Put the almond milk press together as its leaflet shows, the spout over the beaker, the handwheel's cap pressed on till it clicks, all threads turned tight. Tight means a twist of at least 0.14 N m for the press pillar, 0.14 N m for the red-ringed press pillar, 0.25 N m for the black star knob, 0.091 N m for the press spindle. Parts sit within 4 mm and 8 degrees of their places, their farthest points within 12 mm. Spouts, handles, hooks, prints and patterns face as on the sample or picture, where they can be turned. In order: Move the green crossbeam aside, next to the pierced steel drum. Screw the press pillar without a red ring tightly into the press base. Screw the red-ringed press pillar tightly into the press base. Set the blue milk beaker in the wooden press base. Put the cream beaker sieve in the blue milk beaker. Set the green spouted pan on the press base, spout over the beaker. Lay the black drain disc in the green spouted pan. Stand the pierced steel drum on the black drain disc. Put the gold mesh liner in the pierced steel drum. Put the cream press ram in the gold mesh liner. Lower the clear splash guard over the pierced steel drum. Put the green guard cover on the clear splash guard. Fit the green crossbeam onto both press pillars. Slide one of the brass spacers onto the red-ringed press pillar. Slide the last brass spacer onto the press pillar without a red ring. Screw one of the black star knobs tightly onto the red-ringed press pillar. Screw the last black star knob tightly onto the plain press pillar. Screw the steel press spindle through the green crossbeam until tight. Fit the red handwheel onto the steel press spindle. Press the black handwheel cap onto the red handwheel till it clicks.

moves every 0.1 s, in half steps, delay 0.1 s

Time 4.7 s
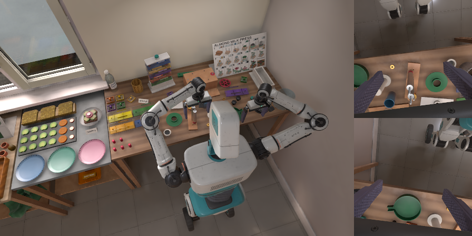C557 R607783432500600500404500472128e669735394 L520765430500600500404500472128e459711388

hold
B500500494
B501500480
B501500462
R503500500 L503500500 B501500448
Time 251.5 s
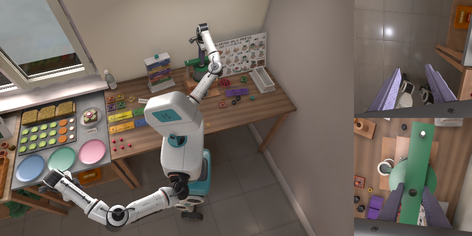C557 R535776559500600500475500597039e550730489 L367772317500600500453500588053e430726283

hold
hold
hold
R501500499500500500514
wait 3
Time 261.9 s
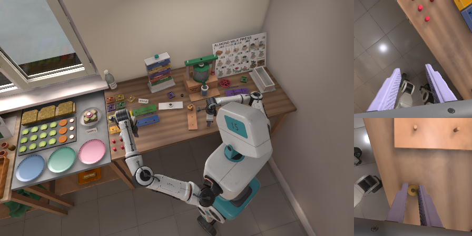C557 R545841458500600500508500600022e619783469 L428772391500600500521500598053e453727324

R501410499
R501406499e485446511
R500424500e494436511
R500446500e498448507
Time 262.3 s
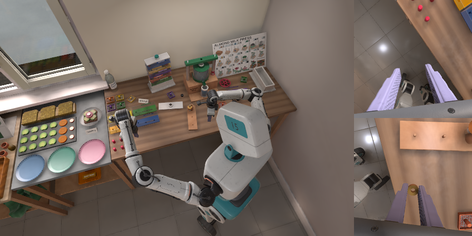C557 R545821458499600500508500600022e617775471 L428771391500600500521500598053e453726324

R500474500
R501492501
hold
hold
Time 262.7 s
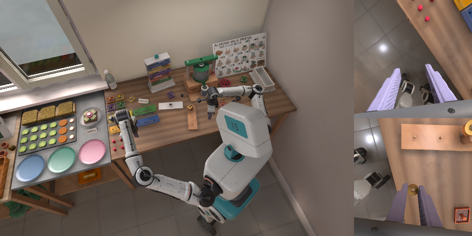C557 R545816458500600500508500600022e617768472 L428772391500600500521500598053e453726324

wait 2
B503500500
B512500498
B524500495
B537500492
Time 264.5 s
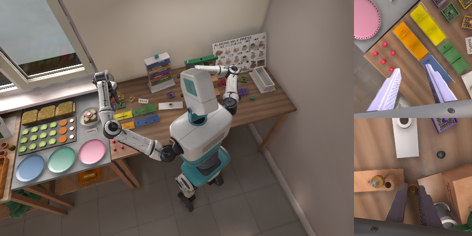C557 R513817511500600499518501598022e586768517 L389772456500600500531500595053e408727386

B504500481
L501500501 B508500464
B513499449
R503502503 B515499440
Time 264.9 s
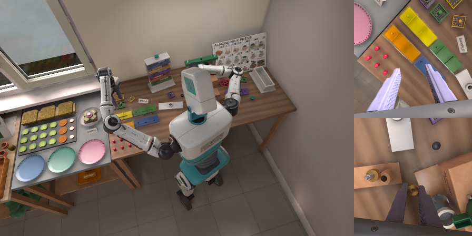C557 R520816514500600500526500597022e591768515 L393772468500600500538500593053e407726394

L503498503 B516499438
B514500442
L500500500 B512500452
B508500468
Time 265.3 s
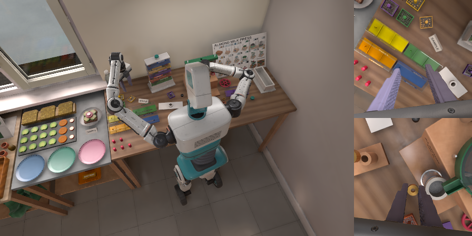C557 R539817519499600500543501590022e609768507 L405772497500600500554500584053e406726423

R499498499 L497500497 B503500486
R496498498 L496500496
hold
hold
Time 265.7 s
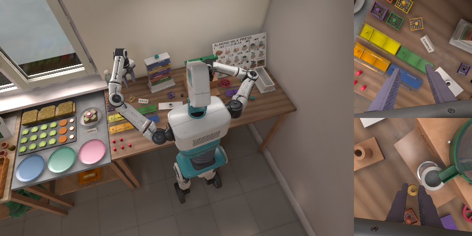C557 R543816519500600500546500589022e614768504 L408772503500600500557500582053e407727431

L501500501
hold
hold
hold
hold
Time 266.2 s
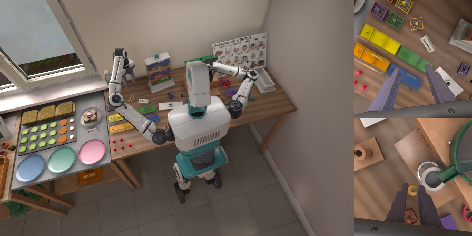C557 R543816520500600500546500589022e614768504 L408772503500600500557500582053e406727431

R504476510500496500500e503476500
R508448520500490500500e503450503
R510424529500486500500e501432499
R514410536500484500500e499424496
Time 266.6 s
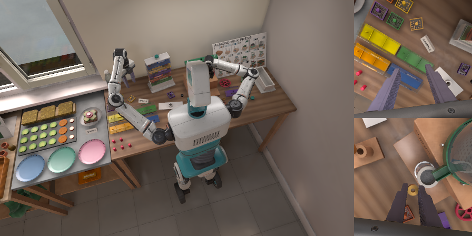C557 R544809522500600500542500591022e614763504 L408772503500600500557500582053e406726431

R517402539500484500500e498420491
R515402537500484500500e489420491
R515404540501482499500e485424489
R515406543501480499500e479424486
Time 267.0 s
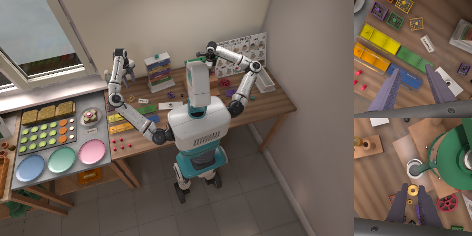C557 R547788531499600499530501595022e613746503 L408771503500600500557500582053e406727431

R518408546501480499500e477426483
R520410552501478499500e470430482
R524416559501474499500e461434484
R527426568500470500500e450440487
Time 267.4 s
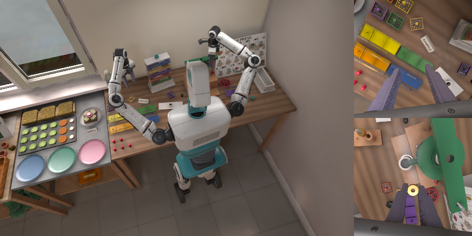C557 R552768542500600499514501599022e608730500 L408772503500600500557500582053e406727431

R531450581500464500500e441454495
R533474589503460500500e433476507
R532500585504464499500
R528522572503470497500
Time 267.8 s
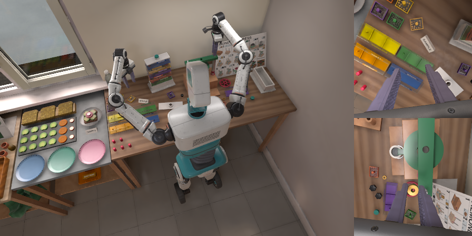C557 R558758559499600499487501599022e595720499 L408772503500600500557500582053e406726431

R517534542501482499500
R505534514
R501522501
hold
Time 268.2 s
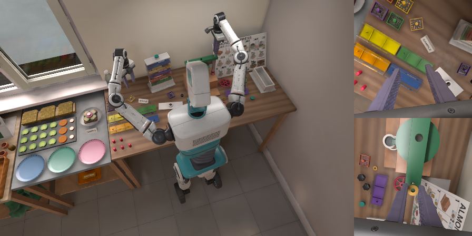C557 R561764566500600500477500597022e590724502 L408771503500600500557500582053e406727431

hold
hold
hold
R500502500
R499504501
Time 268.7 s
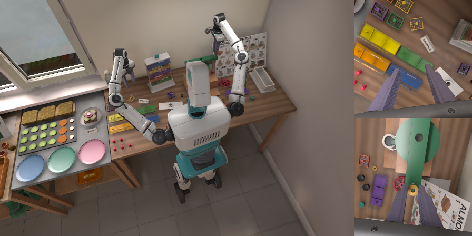C557 R561764566500600500477500597022e590724502 L408772503500600500557500582053e406727431

R497506500
R499506499
R500508500
R500508500
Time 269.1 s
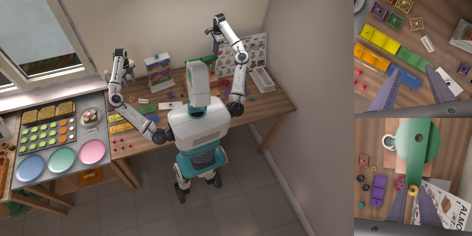C557 R561765566500600500477500597022e591724503 L408772503500600500557500582053e406727431

R500510500
R500510500
R500510500
R500510500
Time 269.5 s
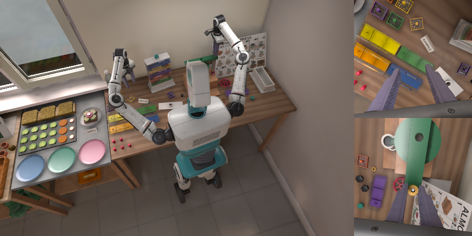C557 R561768566500600500477500597022e593725503 L408772503500600500557500582053e406727431

R500510500
R500510500
R500510500
R500510500
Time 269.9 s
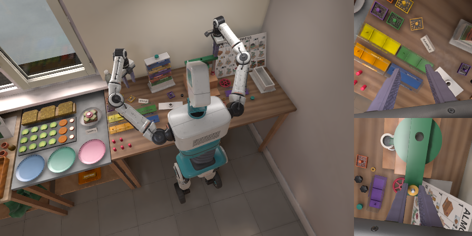C557 R561770566500600500477500597022e594726503 L408772503500600500557500582053e406727431

R500510500
R500508500
R500506500
hold
hold
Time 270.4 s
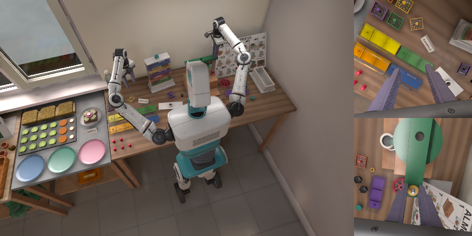C557 R561771566500600500477500597022e595726503 L408772503500600500557500582053e406727431

R500504500500500500516
R500502500
hold
hold
hold
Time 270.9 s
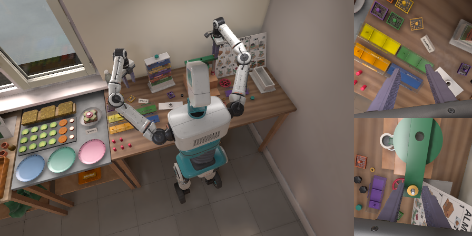C557 R561771566500600500477500597038e595727503 L408772503500600500557500582053e406727431

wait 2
R500470500
R502444496500496500500
R511446471500476500500
R526466443500456500504
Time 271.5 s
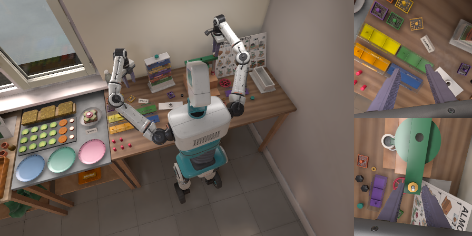C557 R561764565500600500473500596038e594723501 L408772503500600500557500582053e406727431

R539490424500442500500
R540510417500436500500e601502456
R536540421499438499500e594512454
R531566428497444500500e586534464
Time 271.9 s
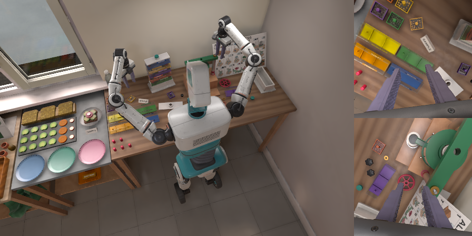C557 R568762551500600501439499580042e610723495 L409771503500600500557500582053e406727431

R528584439497452500500e576550473
R525590450497460500500e563554477
R520594454497466500500e553554478
R517596460499470501500
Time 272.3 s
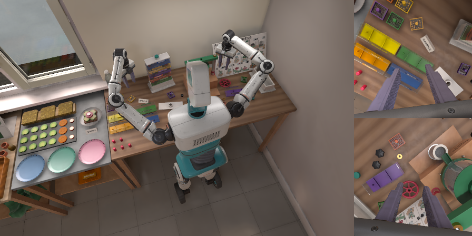C557 R574779537500600501415500552042e627733488 L408772503500600500557500582053e406727431

R517596463499472501500
R517598463500472500500
R516598464499474499500
R516598467497474500500
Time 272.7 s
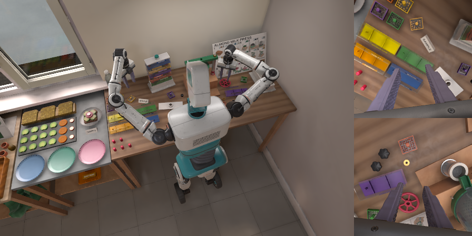C557 R578800529500600501405500531042e637745483 L408772503500600500557500582053e406727431

R515598470499476501500
R514598471500478500500
R509590478500482500500
R506580483500488500500
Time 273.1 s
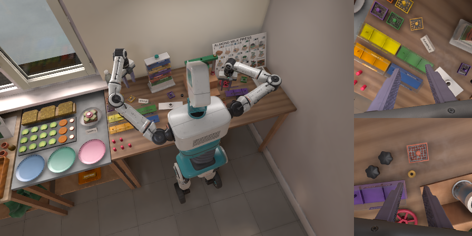C557 R582824521500600500401500512042e643756477 L408771503500600500557500582053e406727431

R503560492500494500500
R503540497
R501518501
hold
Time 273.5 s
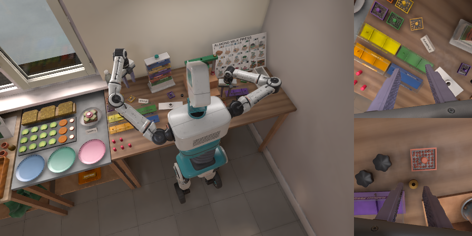C557 R582836519500600500400500507042e643758477 L408772503500600500557500582053e406727431

hold
R499518499
R497538500501500501500
R499542501
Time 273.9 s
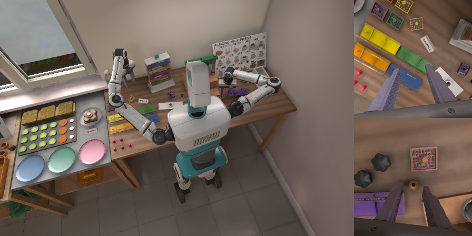C557 R582838519500600500400500507042e643758477 L408772503500600500557500582053e406727431

R500534500
R500518500
hold
hold
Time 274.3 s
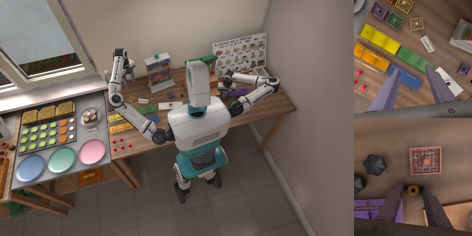C557 R582845519500600500400500507042e642759478 L408772503500600500557500582053e406727431

R500500500500500500476
hold
hold
hold
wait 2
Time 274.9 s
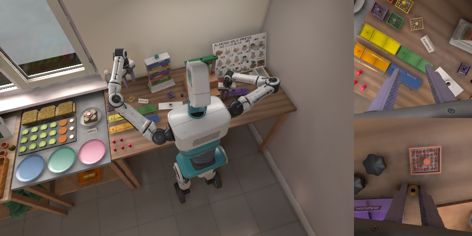C557 R582845519500600500400500507022e642759478 L408772503500600500557500582053e406727431

hold
R500500500500500500493
R500500500500500500504
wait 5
R500488500
R500472500
R496446501500502500500
R492422500
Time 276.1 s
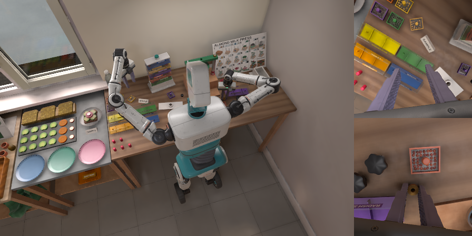C557 R582842519500600500400500507022e643759477 L408772503500600500557500582053e406727431

R482406501499506499500
R472400504499514499500
R459404505500520500500
R447410505500522500500
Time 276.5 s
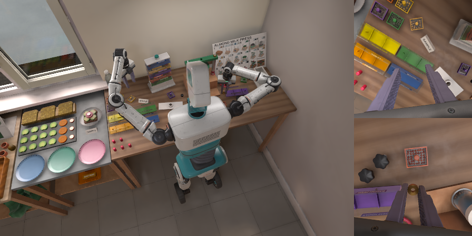C557 R578823520500600500401500513022e641755479 L408772503500600500557500582053e406727431

R436416507500526500500
R427422510499532501500
R420430511499534501500
R417434513500536500500
